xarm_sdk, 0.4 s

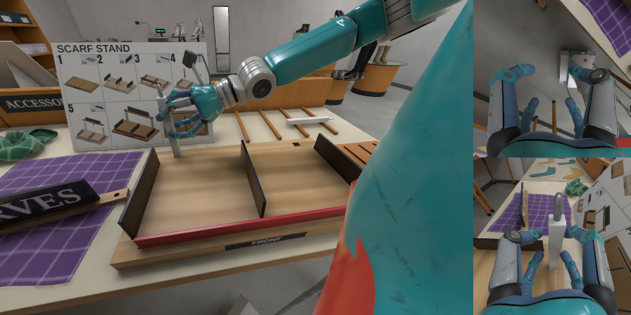R 472 -210 128, 57 73 -37, 42 -64 -64, 44, tips 0 -28 123, 29 0 123, 0 29 123, -29 0 124. L 382 329 232, 0 0 -100, 70 -71 0, 70, tips 0 42 123, 42 0 123, 0 -42 123, -42 0 123. Base. Head -48 38. Camera 134 -64 284, 53 -59 -62, -74 -67 0
right.set_servo_cartesian([472.2, -210.5, 128.3, -119.8, -42.2, -16.8])
right.set_gripper_position(294)
right.move_thumb(0.0, -28.2, 122.9)
right.move_index(28.9, 0.0, 123.3)
right.move_middle(0.0, 28.8, 123.1)
right.move_ring(-29.3, 0.0, 123.5)
left.set_servo_cartesian([382.0, 328.9, 231.6, 180.0, 0.0, 44.8])
left.set_gripper_position(473)
left.move_thumb(0.0, 41.6, 123.4)
left.move_index(41.9, 0.0, 122.7)
left.move_middle(0.0, -41.9, 122.8)
left.move_ring(-42.0, 0.0, 123.0)
base.move(0.0, 0.0, 0.0)
head.move(-48.0, 38.1)

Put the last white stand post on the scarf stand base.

right.set_servo_cartesian([436.8, -271.7, 144.4, -127.2, -48.3, -6.6])
right.set_gripper_position(288)
right.move_thumb(0.0, -28.7, 123.0)
right.move_index(27.9, 0.0, 122.9)
right.move_middle(0.0, 27.8, 123.1)
right.move_ring(-27.3, 0.0, 123.0)
left.set_servo_cartesian([382.1, 328.9, 231.6, 180.0, 0.1, 44.8])
left.set_gripper_position(471)
left.move_thumb(0.0, 41.4, 123.3)
left.move_index(42.2, 0.0, 122.7)
left.move_middle(0.0, -41.9, 122.9)
left.move_ring(-42.6, 0.0, 123.0)
